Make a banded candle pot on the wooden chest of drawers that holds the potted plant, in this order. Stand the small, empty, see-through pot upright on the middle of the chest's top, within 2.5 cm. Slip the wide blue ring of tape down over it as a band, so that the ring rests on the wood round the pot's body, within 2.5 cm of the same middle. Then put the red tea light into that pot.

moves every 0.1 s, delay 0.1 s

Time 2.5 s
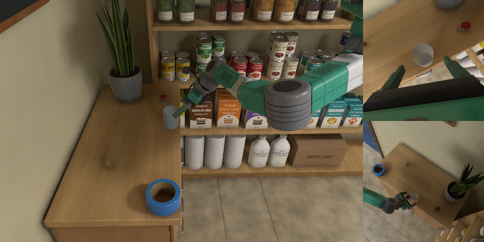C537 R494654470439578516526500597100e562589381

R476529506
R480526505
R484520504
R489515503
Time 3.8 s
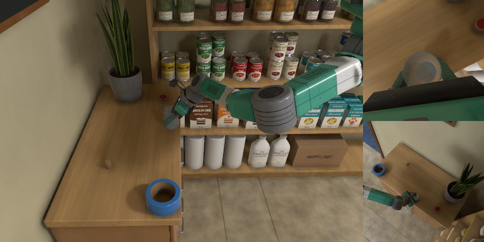C537 R483668473439578516526500597064e558598390

hold
R500500500500500500495
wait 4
R496489498500499500500
R489481496500498500500
R475483492500497500500
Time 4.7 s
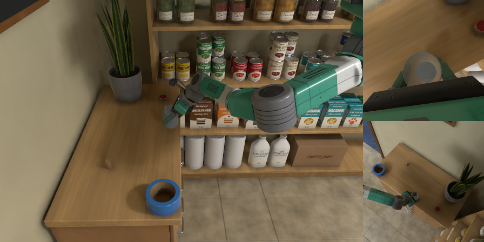C537 R482665472439578516525500597064e558597390

R463492489500497500500e493490510
R456497487500497500500
R455499486500497500500
R455500486500497500500
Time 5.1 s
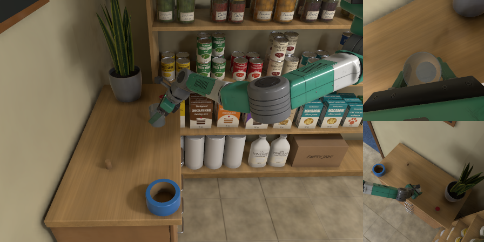C537 R467662468439578513521500598064e555593394

R455501486500497501500
R455501486500497501500
R457501486500497501500
R468505489500497501500
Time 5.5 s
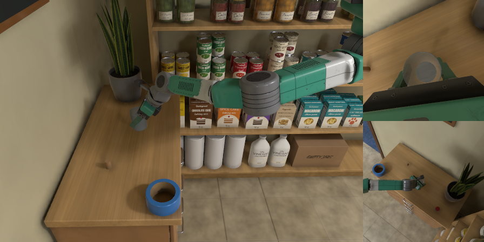C537 R449662462438578511517500599064e552594403

R480508493
R491507496
hold
R500501500
